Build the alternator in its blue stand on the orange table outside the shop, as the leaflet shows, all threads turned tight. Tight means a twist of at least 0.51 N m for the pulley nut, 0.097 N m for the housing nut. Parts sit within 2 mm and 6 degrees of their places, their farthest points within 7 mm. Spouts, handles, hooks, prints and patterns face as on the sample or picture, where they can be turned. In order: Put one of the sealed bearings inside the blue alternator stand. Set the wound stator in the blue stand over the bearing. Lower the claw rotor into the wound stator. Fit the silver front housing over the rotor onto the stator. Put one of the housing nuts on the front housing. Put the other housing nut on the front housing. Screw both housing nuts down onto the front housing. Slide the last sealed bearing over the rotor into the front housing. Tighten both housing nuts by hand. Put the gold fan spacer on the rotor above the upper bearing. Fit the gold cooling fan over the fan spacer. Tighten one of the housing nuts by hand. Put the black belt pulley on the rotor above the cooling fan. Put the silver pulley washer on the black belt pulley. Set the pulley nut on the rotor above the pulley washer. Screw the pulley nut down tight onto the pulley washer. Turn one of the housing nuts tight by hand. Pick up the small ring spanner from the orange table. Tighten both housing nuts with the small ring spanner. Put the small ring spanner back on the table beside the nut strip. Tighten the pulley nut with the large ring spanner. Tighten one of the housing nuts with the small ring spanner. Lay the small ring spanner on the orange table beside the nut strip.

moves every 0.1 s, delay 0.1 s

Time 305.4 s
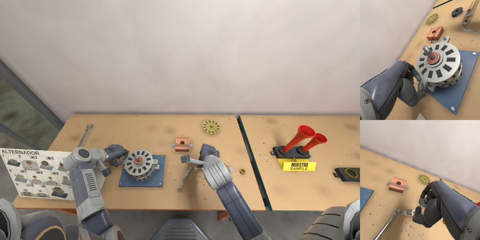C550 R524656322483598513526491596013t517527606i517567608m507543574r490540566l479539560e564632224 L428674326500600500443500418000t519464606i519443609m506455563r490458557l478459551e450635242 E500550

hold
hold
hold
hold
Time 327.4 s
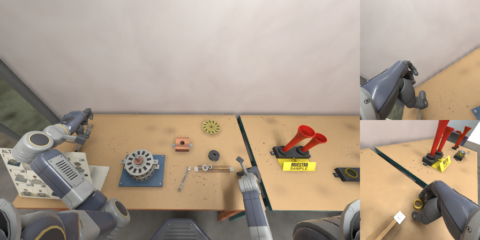C550 R589699323486592537594500534028t515516624i515577626m507543575r490540566l479539560e555632220 L404624345500592540499540408029t516484607i516422607m507457574r490460566l478461560e448633260 E500550

Rt500504500i500495500
Rt500505500
Rt500505500i500494500
Rt500504500i500494500
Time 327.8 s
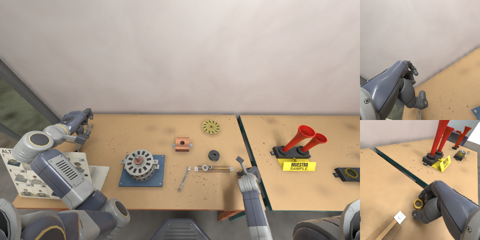C550 R589699323486592537594500534023t515520624i515572626m507543575r490540566l479539560e555632220 L404624345500592540499540408029t516484607i516422607m507457574r490460566l478461560e448633260 E500550

Rt500504500i500494500
Rt500504500i500494500
Rt500504500i500494500
Rt500502500i500498500
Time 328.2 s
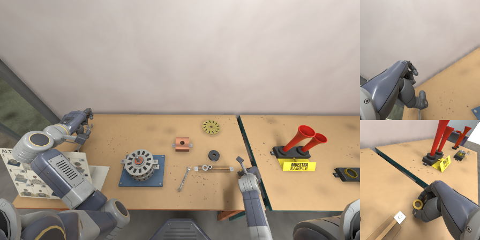C550 R589699323486592537594500534015t515524625i515566626m507543575r490540566l479539560e555632220 L404624345500592540499540408029t516484607i516422607m507457574r490460566l478461560e448633260 E500550

Rt500504499i501495498m500500499l500500499
Rt500509498i501491497m500500497r500500498l500500497
Rt500512497i501488496r500500497l501500497
Ri501489497m500500497r500500497
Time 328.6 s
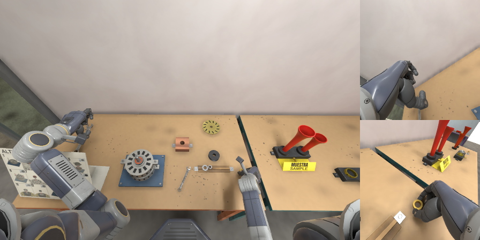C550 R589699323486592537594500534014t515525624i515564625m507543573r490540565l479539558e555632220 L404624345500592540499540408029t516484607i516422607m507457574r490460566l478461560e448633260 E500550

Rt501512497i502489497m500500497r500500497l501501497
Rt500508498i501492498m500500497r500500497
Rt500505499i501495499m500500497r500500497l500500498
Rm500500497r500501498l500501498
hold
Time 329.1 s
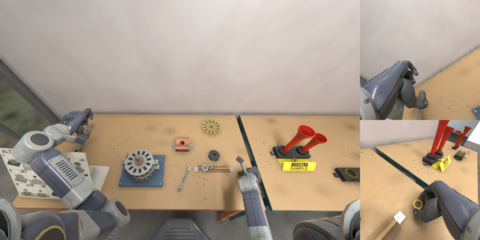C550 R589699323486592537594500534014t515525624i515565625m507543569r490540560l479540555e555632220 L404624345500592540499540408029t516484607i516422607m507457574r490460566l478461560e448633260 E500550

R500498499m500501499
R500492499
R498486499
R488482500500496500500
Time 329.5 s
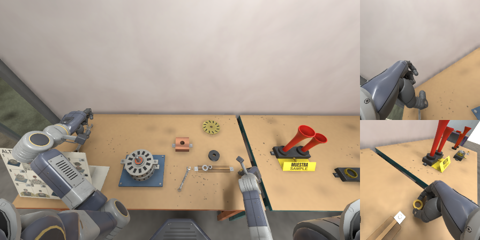C550 R589698323486592537594500534015t515525624i515565625m507544567r491541559l479541553e555632220 L404624345500592540499540408029t516484607i516422607m507457574r490460566l478461560e448633260 E500550

R475480500500492500500
R461480500500489500500
R453481501500487500500
R449481501500485500500e512497493
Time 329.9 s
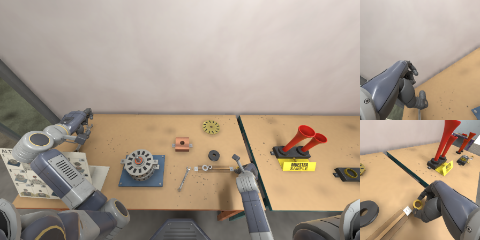C550 R578690323483592536590500543015t515525624i515565625m507544567r491541559l479541553e556630215 L404624345500592540499540408029t516484607i516422607m507457574r490460566l478461560e448633260 E500550

R449481501500485500500l500500501e513498496
R449482501500485500500
R449482502500485500500t500507499i500493499r499501500
R448481502500485501500t500506499i500494499
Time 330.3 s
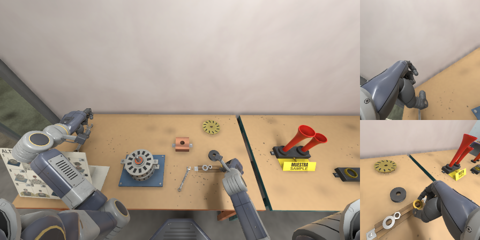C550 R556682324476592531579500562015t515525624i515565625m507544567r490541559l479541554e561629213 L404624345500592540499540408029t516484607i516422607m507457574r490460566l478461560e448632261 E500550

R448480502500485501500
R449481501500485500500t500505499
R449481501500485500500t500506499i501493498l500500499
R449481501500485501500t500508499i501492498m500500499r500500499
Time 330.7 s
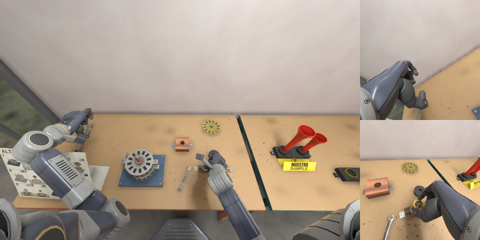C550 R533674324470592525563500578015t515525624i515565626m507544567r490542559l478541554e563630218 L404624345500592540499540408029t516484607i516422607m507457574r490460566l478461560e448632261 E500550

R449481502500485501500t500506499i501493498
R449481502500485500500i501494499
R449481501500485500500
R449481501500485500500i501495499m500500501
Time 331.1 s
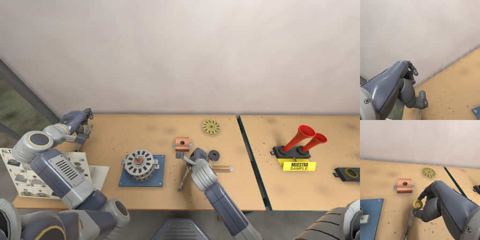C550 R510665325465592517544500590015t515525625i515565626m507544566r490542559l478541553e561633228 L404624345500592540499540408029t516484607i516422607m507457574r490460566l478461560e448632261 E500550

R449481501500485501500i501493498
R449481501500486501500t501505499i501494498
R448480501500486500500t501507498i501493498
R448480501500485500500t501506499i501494499
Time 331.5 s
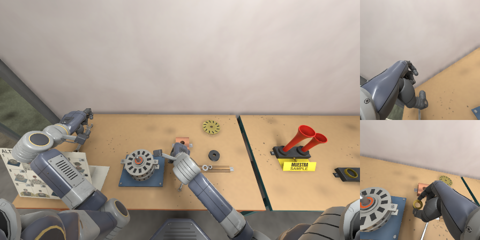C550 R488657325462592509523500597015t515525625i515565626m507544566r490542559l478541553e555635242 L404624345500592540499540408029t516484607i516422607m507457574r490460566l478461560e448632260 E500550

R449481502500485501500
R450481501500484501500t500507498i500493498m499500499
R452482501500483501500t500509498i501492497r500501499l501500499
R457488501500485500500t500510498i501491497m500500498r500501498
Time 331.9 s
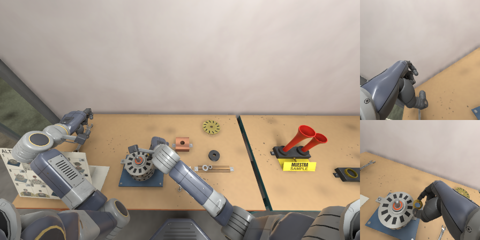C550 R465649326461592500500501600014t516525624i515565626m507544566r490542559l478541553e545633257 L404624345500592540499540408029t516484607i516422607m507457574r490460566l478461560e448633260 E500550

R465496500500489500500t501511498i502490498m500501498l500501498
R480507499500494501500t501512497i502489497m500501498
R495515499r500501499
R502512499t500509498i501490497m500500499
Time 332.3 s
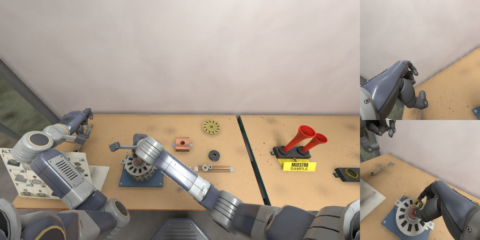C550 R450648326462592493483501599014t516526624i516565626m506545564r490542557l478542551e538629265 L405624345500592540499540408029t516484607i516422607m507457574r490460566l478461560e448632260 E500550

Rt500506499i500494499
Rt500505499i500495499m500499501r500499501l501499501
Rm500499502r500499502l501499502
R501500499m500499503
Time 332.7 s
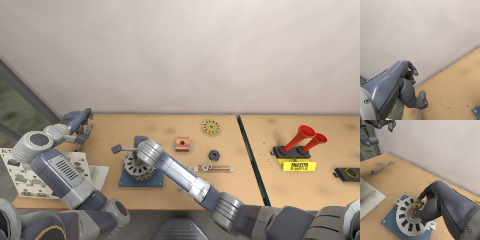C550 R450651326461592493483501599015t515525624i515565626m506545563r490543557l478542551e538630265 L404624345500592540499540408029t516484607i516422607m507457574r490460566l478461560e448633260 E500550

R502504498t500505499r500500502
R503509497
R502511498
R501511499
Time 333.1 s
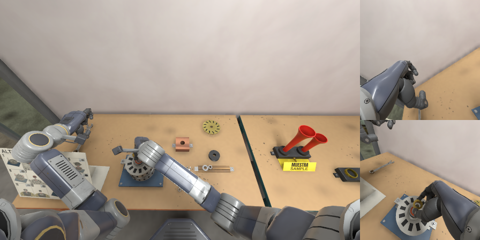C550 R450653326461592493483501599014t515525624i515565626m506544566r490542559l479541553e539630264 L404624345500592540499540408029t516484607i516422607m507457574r490460566l478461560e448632260 E500550

R501511499
R501511498
R501510499
R501510499
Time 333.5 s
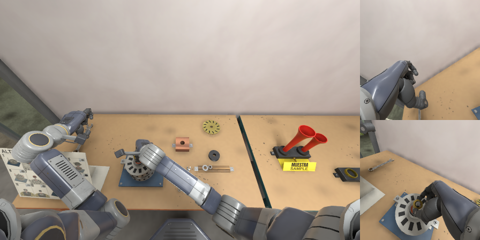C550 R450658326461592493483501599014t515525624i515565626m506544566r490542559l479541553e540631263 L404624345500592540499540408029t516484607i516422607m507457574r490460566l478461560e448633260 E500550

R501510499
R501511499
R501511499
R501509499
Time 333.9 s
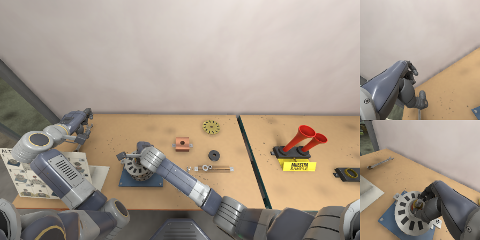C550 R450663326461592493483501599014t515525624i515565626m506544566r490542559l479541553e541631262 L404624345500592540499540408029t516484607i516422607m507457574r490460566l478461560e448633260 E500550

R501505499
hold
hold
Rt500504499i501495499m500500501l500500501
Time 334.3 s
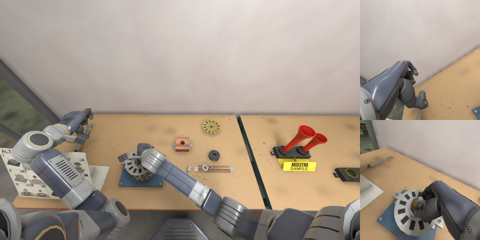C550 R450666326461592493483501599014t515525624i515565626m506544566r490542559l479541553e541631261 L404624345500592540499540408029t516484607i516422607m507457574r490460566l478461560e448633260 E500550

Rt500501500i500498500l500500501
Rt500499500i500501500m500500499l500500499
R501498499t500498500i500502500m500500499l500500499
R501493499t500497500i500503500
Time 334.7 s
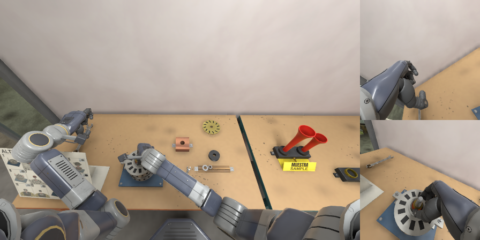C550 R450666326461592493483501599016t515524624i515566626m506544566r490542559l478541553e541631261 L404624345500592540499540408029t516484607i516422607m507457574r490460566l478461560e448633260 E500550

R501485499t500496500i500504500
R501474499t500495500i500508500m500500504r500499503l501499502
R501467499t500497500i500506499m500500506r500499504l501498503
R501470499t500499500m500500506r500499504l501498503
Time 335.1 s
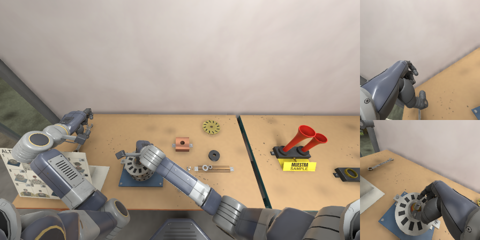C550 R450658326461592493483501599024t515519624i515573626m506543568r490541561l479540554e540631262 L404624345500592540499540408029t516484607i516422607m507457574r490460566l478461560e448633260 E500550

R501478498m500500504r500499503l500499503
R501488499m500500503r500500502
Rr500500502l500500502
hold
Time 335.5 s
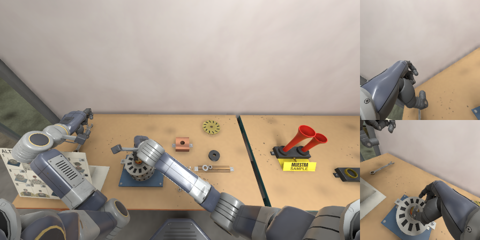C550 R450650326461592493483501599025t515519624i515575625m506543574r490541565l479538558e539630264 L404624345500592540499540408029t516484607i516422607m507457574r490460566l478461560e448633260 E500550

hold
Rl500501501
Rt500497501i500504502
Rt500488502i500514502
Rt500477501i500523500
Rt500475498i500524497
Rt500482497
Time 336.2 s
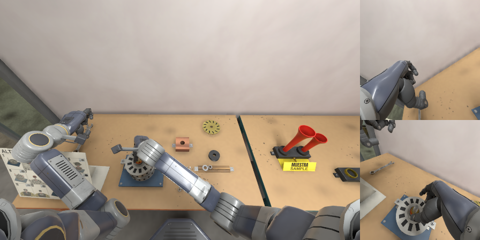C550 R450650326461592493483501599046t515505627i515590627m506543574r490541566l479539560e539630264 L404624345500592540499540408029t516484607i516422607m507457574r490460566l478461560e448633260 E500550

hold
hold
hold
hold
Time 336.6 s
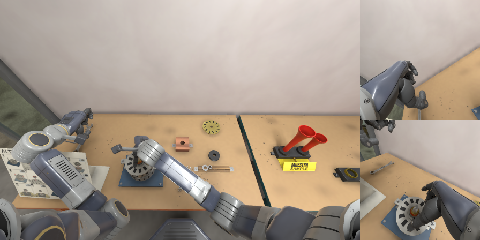C550 R450651326461592493483501599071t515488623i515605624m506543574r490541566l479539560e539630264 L404624345500592540499540408029t516484607i516422607m507457574r490460566l478461560e448633260 E500550

B506497500
B517492500
B530487500
B539483499
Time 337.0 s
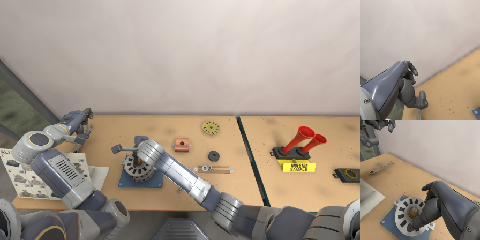C550 R451650327461592493483500599072t515488623i515605624m506543574r490541566l479539560e540630267 L405624346501592540499540408029t516484607i516422607m507457574r490460566l478461560e449633263 E500550

B546480499
B550478499
R500499499 B550478500
B545480500
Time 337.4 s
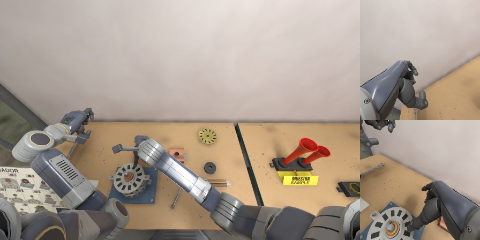C550 R450651326461592493483501599072t515488623i515605624m506543574r490541566l479539560e539630264 L405624345500592540499540408029t516484607i516422607m507457574r490460566l478461560e448632260 E500550

B538483500
B529487499
B519492499
hold
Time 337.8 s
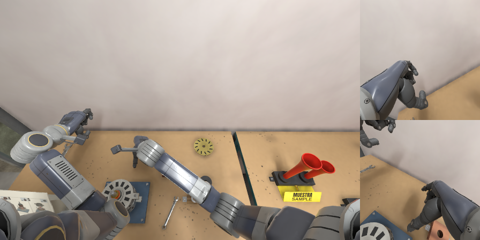C550 R450650325461592492483501599072t515488623i515605624m506543574r490541566l479539560e538630263 L404624344500592539499539408029t516484607i516422607m507457574r490460566l478461560e447632258 E500550

hold
hold
hold
hold
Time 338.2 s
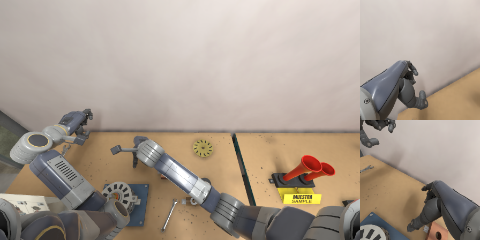C550 R450650325461592493483501599072t515488623i515605624m506543574r490541566l479539560e539630264 L404624344500592540499540408029t516484607i516422607m507457574r490460566l478461560e448633260 E500550

hold
hold
hold
hold
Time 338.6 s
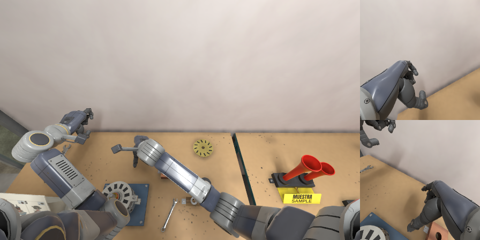C550 R450650326461592493483501599072t515488623i515605624m506543574r490541566l479539560e538630264 L405624345500592540499540408029t516484607i516422607m507457574r490460566l478461560e448632260 E500550

hold
R510503502t500509501i500495501 L514504500499500499500
R522507507500501500500t500516501i500489502 L529510504498500498500
R533511510500502501500t500515499i500487501 L543515506497501497500
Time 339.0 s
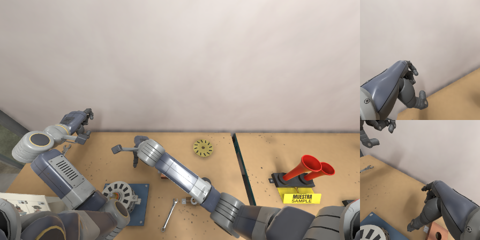C550 R452651326461592493483501599068t515490624i515603624m506543574r490541566l479539560e540630264 L407625345501592539499539408029t516484607i516422607m507457574r490460566l478461560e449633259 E500550

R538513511t500511493i500488494 L550517505496501496500
R541515512500501501500t501512486i500489490 L552518505496501495500
R541515512500502500500t501510485i501489483 L552519505496501495500
R541515512500502500500t500504499i500496498 L551520506496500495500
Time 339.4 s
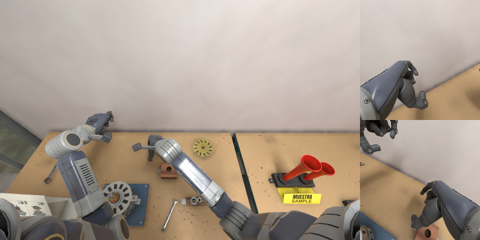C550 R466657331460591493485501599039t515510617i515585620m506543574r490541566l479539560e546633257 L426632348507594534500534406029t516484607i516422607m507457574r490460566l478461560e451634249 E500550

R541516513t500500499i500500497 L551520506496500495500
R541516513501501501500t499500498i500500499 L551519506496501495500
R541515512501502501500t500504496i501496496m500500499r500500499l500500499 L551519506496501495500
R541515512500502500500t500501496i501498495m499500500r500499500l501500500 L552519506496501495500
